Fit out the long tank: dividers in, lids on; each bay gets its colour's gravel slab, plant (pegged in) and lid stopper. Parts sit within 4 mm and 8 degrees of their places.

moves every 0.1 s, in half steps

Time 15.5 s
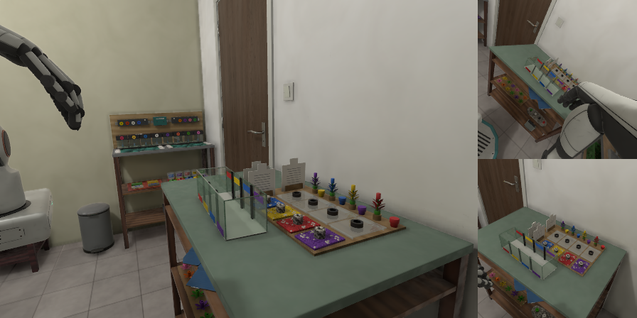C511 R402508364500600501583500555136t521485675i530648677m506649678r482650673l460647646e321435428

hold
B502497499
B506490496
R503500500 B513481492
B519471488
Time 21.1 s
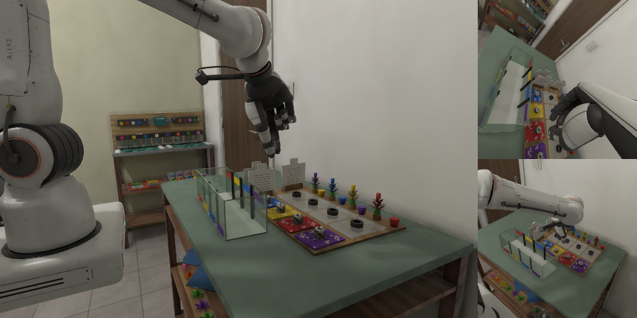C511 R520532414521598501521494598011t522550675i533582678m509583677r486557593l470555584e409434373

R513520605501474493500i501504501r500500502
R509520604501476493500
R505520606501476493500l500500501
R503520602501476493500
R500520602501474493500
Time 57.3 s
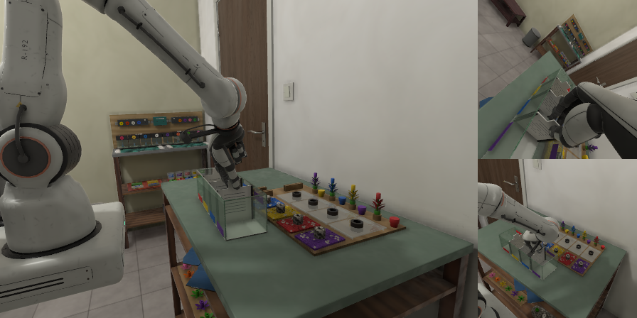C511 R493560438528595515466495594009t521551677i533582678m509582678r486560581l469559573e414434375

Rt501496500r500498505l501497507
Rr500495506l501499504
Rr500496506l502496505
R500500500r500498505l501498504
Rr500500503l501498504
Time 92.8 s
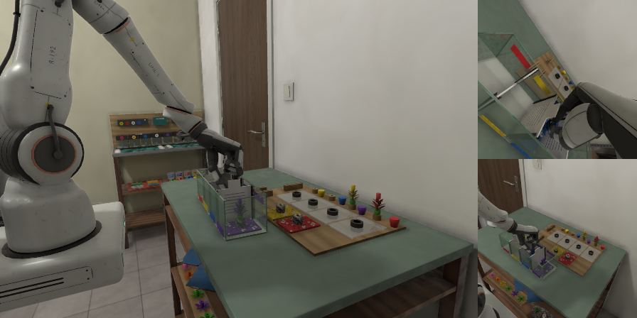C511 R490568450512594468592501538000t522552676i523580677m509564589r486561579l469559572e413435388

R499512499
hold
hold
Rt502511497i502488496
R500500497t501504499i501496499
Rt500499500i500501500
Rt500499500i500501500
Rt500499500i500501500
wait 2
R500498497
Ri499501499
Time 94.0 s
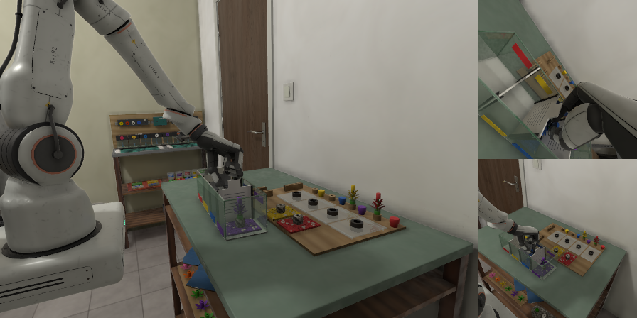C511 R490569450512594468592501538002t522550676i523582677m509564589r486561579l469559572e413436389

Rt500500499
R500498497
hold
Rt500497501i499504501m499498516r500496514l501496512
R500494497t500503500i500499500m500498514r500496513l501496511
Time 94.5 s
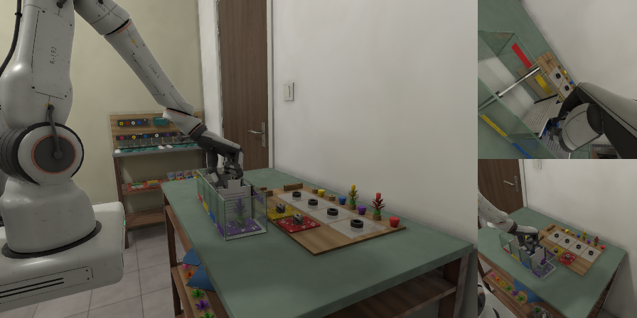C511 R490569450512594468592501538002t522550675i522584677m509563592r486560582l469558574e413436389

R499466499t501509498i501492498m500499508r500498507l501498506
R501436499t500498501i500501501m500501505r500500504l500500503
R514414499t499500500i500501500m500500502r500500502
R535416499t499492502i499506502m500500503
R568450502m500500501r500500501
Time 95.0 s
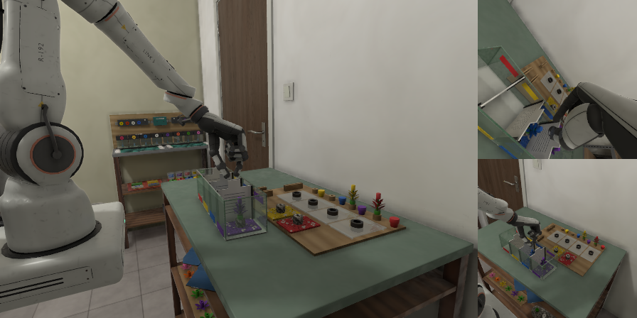C511 R493553450513594468592501538001t521550676i523584677m509562604r486557593l469555584e409434381

R595488501500500500500
R608508502
R609508503
R584506502
R541504499
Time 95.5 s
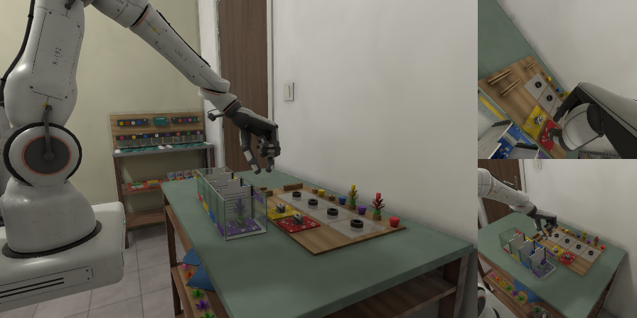C511 R517552451511594468592502538006t521547676i522586678m509562605r486557594l469555584e421437390

hold
hold
R533502499500500500500
R567506500
R595508501
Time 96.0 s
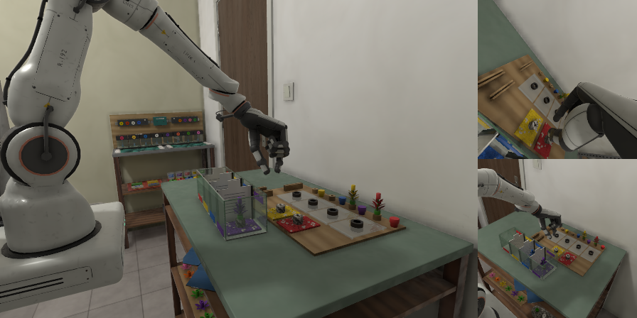C511 R525553451512594468592502538006t521546676i522586678m509562605r486557594l469555584e426439393

R602508502
R606508504
R608508502
R608506502
R606506501502500494500
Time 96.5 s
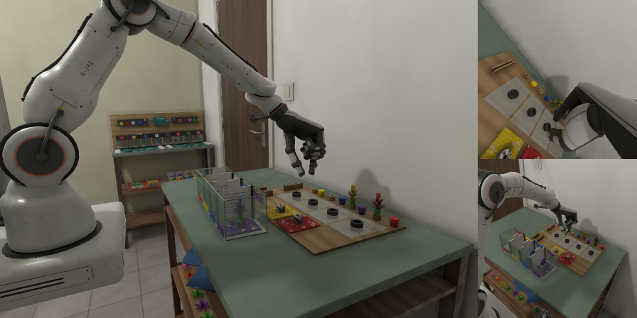C511 R553556452510594467592503538006t521546676i522586678m509562605r486557594l469555584e444449401

R608508502
R611508502
R611508502
R603508501
R577516501
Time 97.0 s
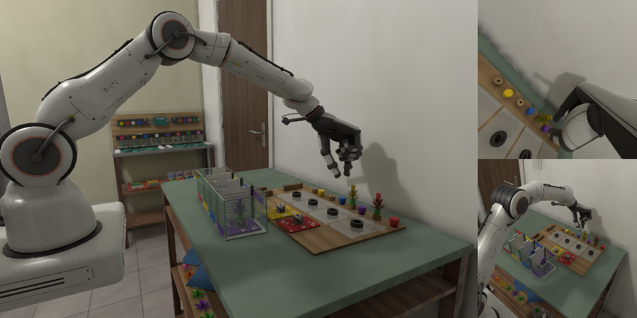C511 R584559454511594468593502538006t521546676i522586678m509562605r486557594l469555584e463467407

R551520500
R524512500
R508502499
hold
hold
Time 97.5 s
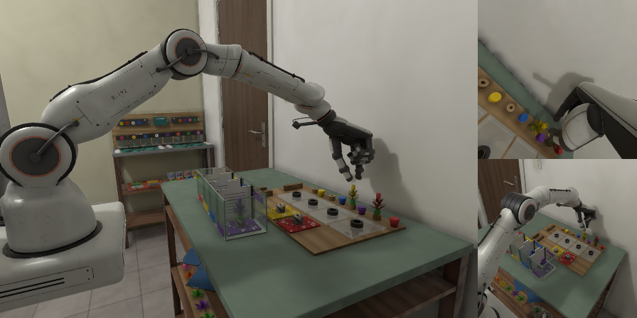C511 R591562454512594468593501538006t521546676i522586678m509562605r486557594l469555584e467473408

hold
hold
R499498501
hold
hold
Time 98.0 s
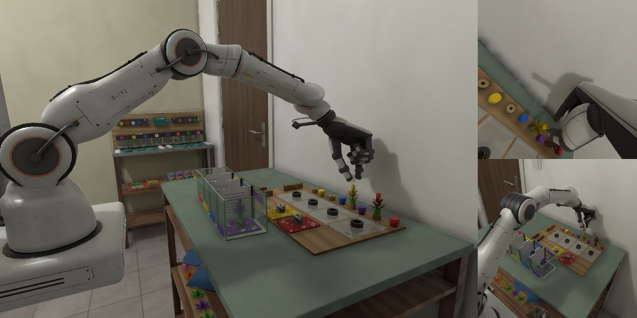C511 R591562454512594468592501538006t521546676i522586678m509562605r486557594l469555584e467473408

hold
R498516496
R498534496
R498542496
R499530499
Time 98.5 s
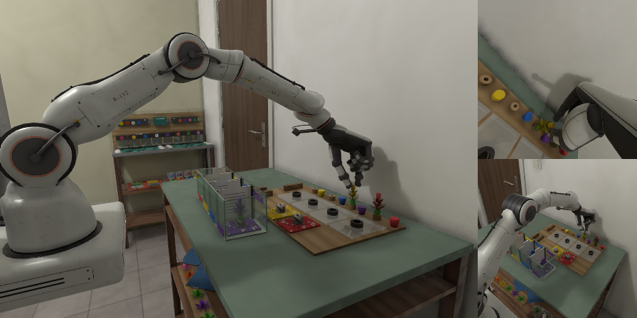C511 R591569454512594468593501538006t521546676i522586678m509562605r486557594l469555584e468475408

R499516499501500499500
R499504499
hold
hold
Rt500503500i500498500
Rt500505500i500495500
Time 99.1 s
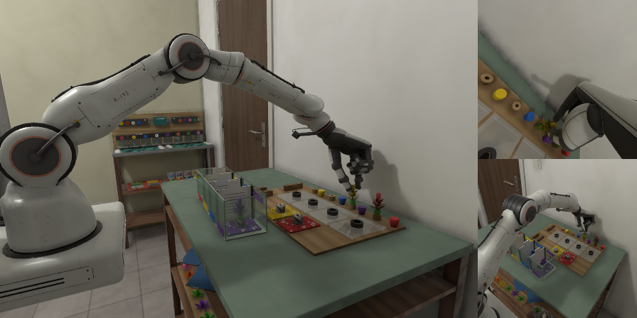C511 R591570454513594469593500538004t521548677i522585678m509562605r486557594l469555584e469475409

Rt500505500
Rt500505500i501495500
Rt500501500i500499500
Rt501507498i501492498m500500498r500500498l501500499
Rt501514495i502486494m500499495r500500496l501501496
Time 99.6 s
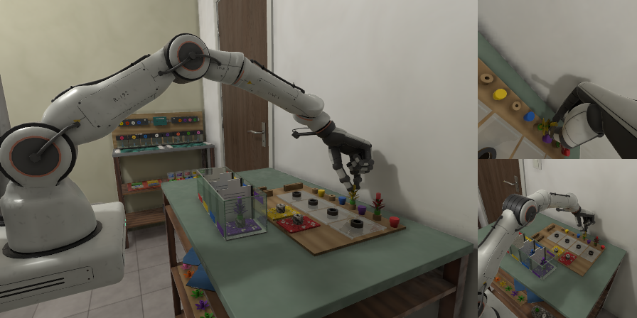C511 R591570454513594469593500538000t521551677i523581678m509562604r486557593l470555584e469475409

Rt502518494i503482493r500500496
Rm500500495r500500496l501501496
Rt502518494i503482494m500500495r500500496l501501497
Rr500500496l501501497
Rm500500496r500501496l500501497
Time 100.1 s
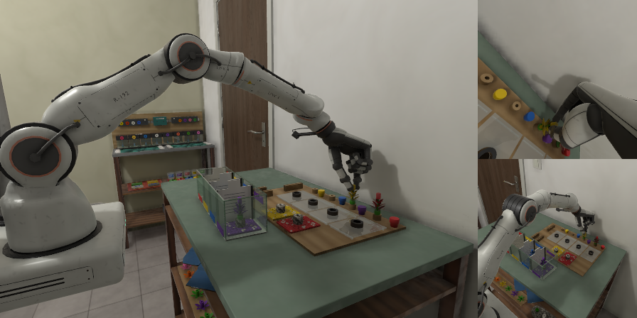C511 R591570454513594469593500538000t521552676i523580678m509562597r486557587l470557578e469475409

Rm500500496r500501496l500501497
R497492497
R489468498m500500496r499501496l500501497
R473442497497500503500
R442446496496500510500m500501497r499501497l500501497
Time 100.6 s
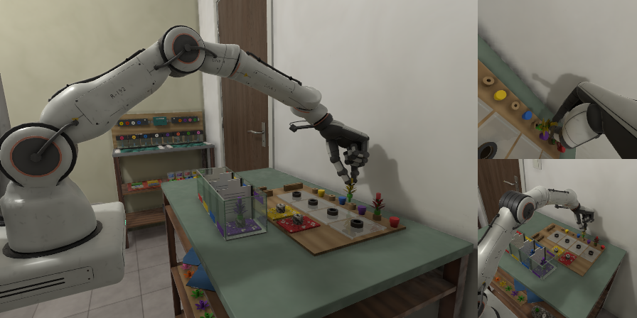C511 R588562454512594468592502538000t521552676i523580678m509562591r486558581l469559573e466471408

R410466495494498516500m500502498r500502498
R393484494491500519500
R391490494493500520500
R389496495491500522500
R392498495491500522500
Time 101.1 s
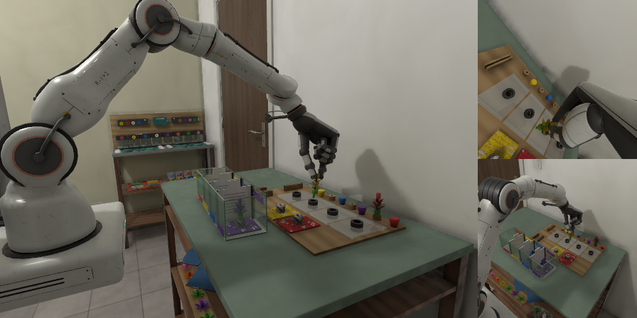C511 R561559453499593463591517538000t521552676i523580678m510564590r486560579l469559572e453457405

R392500495491500522500
R396500493493500520500
R419510495494502516500
R447520496495502512500
R474518496
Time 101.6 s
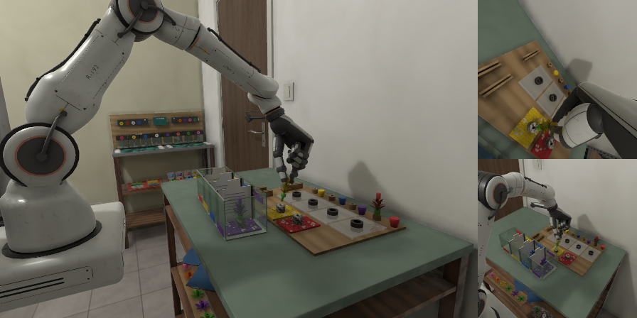C511 R537562452486589457588531537000t521552676i523580678m510564590r486560579l469559572e445451404

R493506496499500504500
hold
hold
hold
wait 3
R498496496
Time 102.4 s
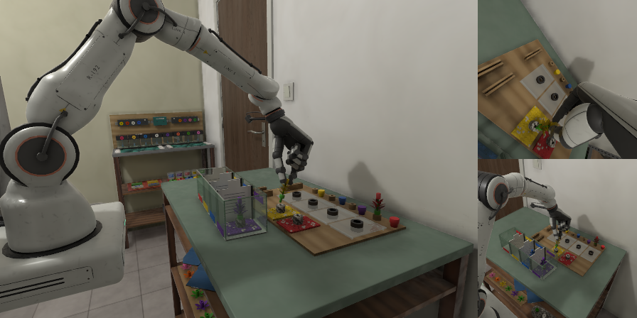C511 R537562452485589457587533537000t521552676i523580678m510564590r486560579l469559572e445451404

hold
hold
hold
R500504500500500503500
R500508500
R500508500500502503500
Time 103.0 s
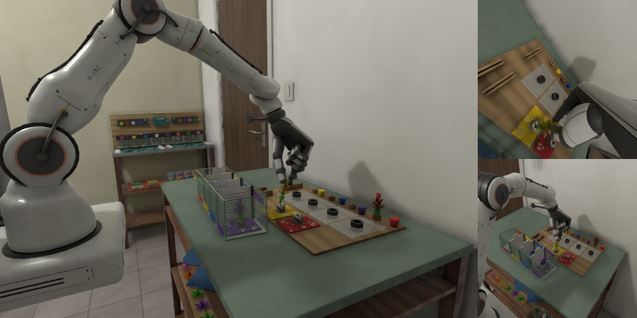C511 R537563452484589457587534537000t521552676i523580678m510564590r486560579l469559572e446452405

R499506499
R500506497500500500500
R500504497
R500502497
R501502499
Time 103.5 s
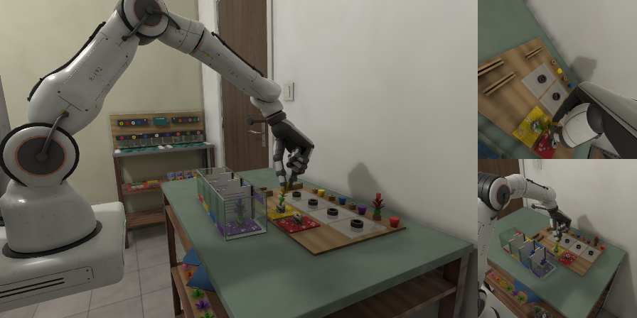C511 R537565452483589457587535536000t521552676i523580678m510564590r486560579l469559572e447453405

R503500500
R503500500
R503498500
R501498499501500499500
R491496495505500488500
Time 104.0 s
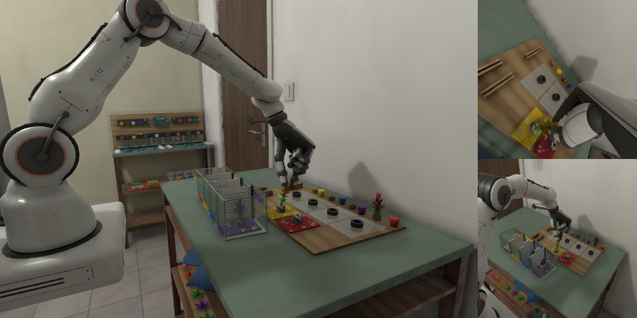C511 R538565452483589457587534536000t521552676i523580678m510564590r486560579l469559572e447453406

R480492490510500477500
R472490486512500468500
R471494485514500467500
R471498488512500471500
R474502487511500472500
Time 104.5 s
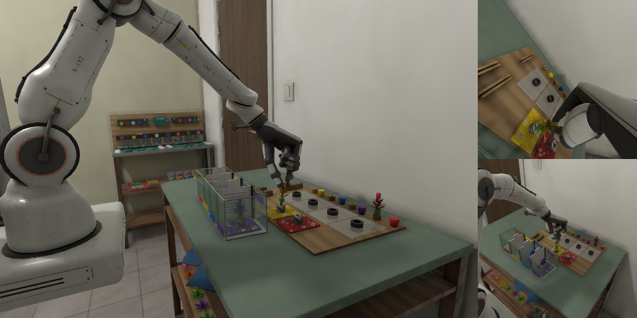C511 R533564450507594467592507538000t521552676i523580678m510564590r486560579l469559572e434443398

R483504493507500483500
hold
hold
hold
R498510496
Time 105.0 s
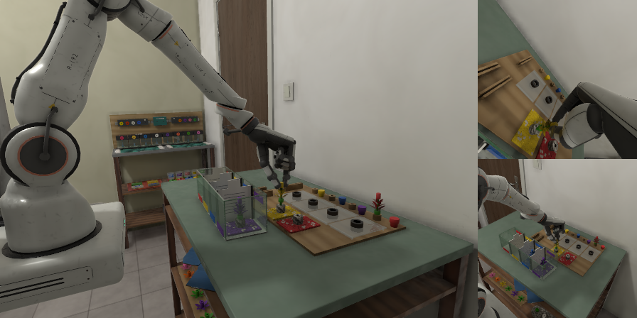C511 R532565449514594470592498539000t521552676i523580678m510564590r486560579l469559572e431442396

R498520496
R497526495t504518494m500500499r499501500
R497524495
R498516496
R498510496
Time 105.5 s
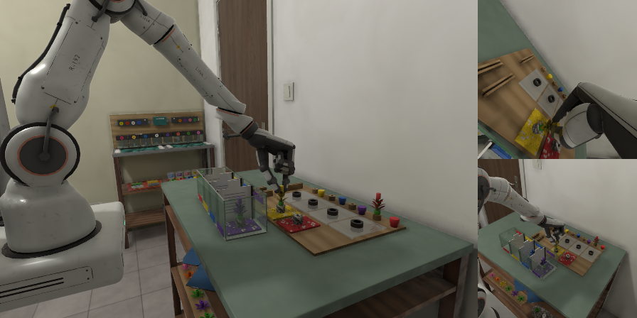C511 R531568449515594470592498539000t521553676i523580678m510564589r485560580l469559572e432442398

hold
hold
R498494496
R498478496
R501466499t503515496i502485495
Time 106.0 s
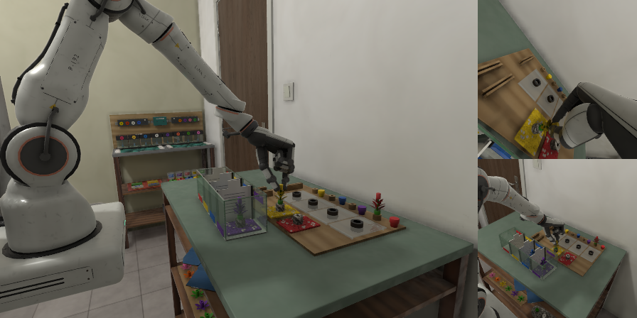C511 R531566449514594470592498539000t522553676i523580678m510564589r485560580l469559572e431442397

R501462499t503513496i502487495r500501499
R499478499t502507498i501492497
R500488500t502508497
Rt502510497i502490497
R500498497t502513496i502488496
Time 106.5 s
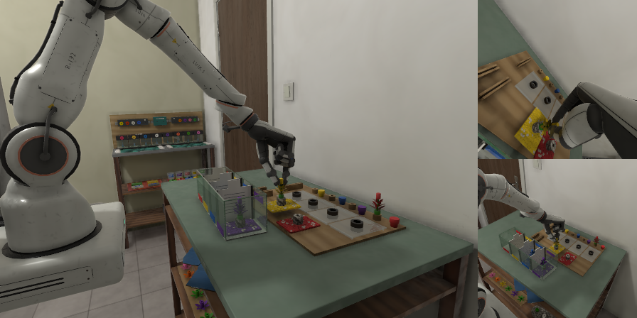C511 R531562450514594470592499538000t522552676i523580678m510564589r486561579l469559572e430441395

Rt502515495i502486495
Rt502517495i502483494
R494474500t502518494i503482493
R486442504
R475414510
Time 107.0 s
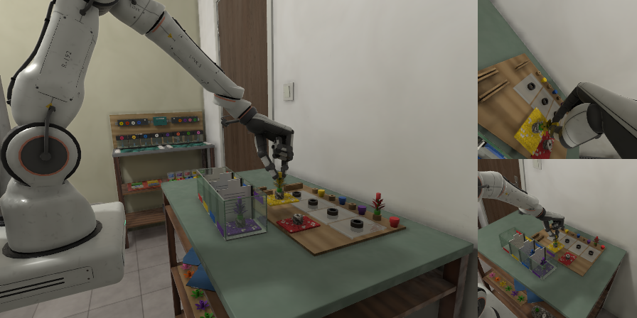C511 R530557450514594470592498538000t522553676i523580678m510564589r486561579l469559572e427440393

R461404516500498500500
R448406523
R438412525
R425428533
R413446541499498501500
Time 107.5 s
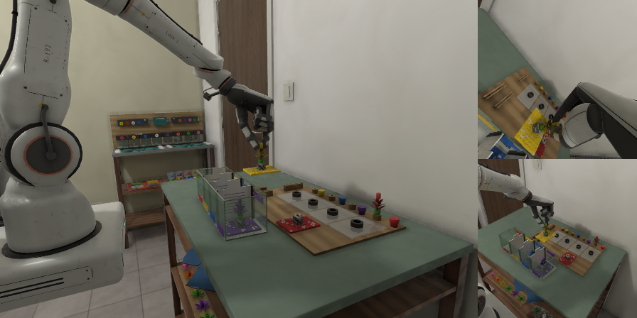C511 R514532458515594470592497539000t522553676i523580678m510564589r486561579l469559572e414435385

R404470545
R399488544500498503500
R399500544500498503500
R399504544
R417510536500498503500
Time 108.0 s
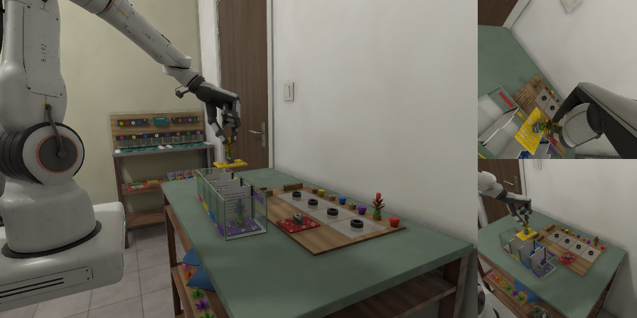C511 R490530469516594471591497541000t522553676i523580678m510564589r486561579l469559572e408434382

R443518525
R471516512
hold
R499500499
hold
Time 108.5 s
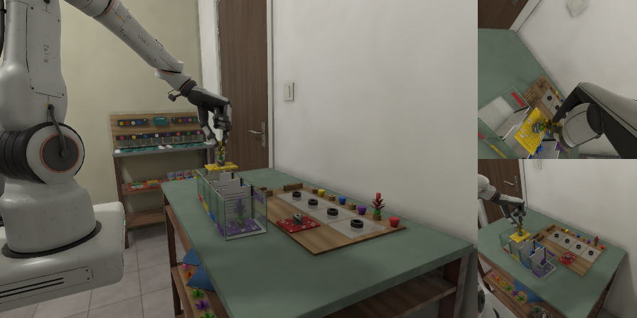C511 R482533473516594471591498542000t522553676i523580678m510564589r486561579l469559572e407434384

hold
hold
R497514495499500499500
R495532493496500496500
R497554495
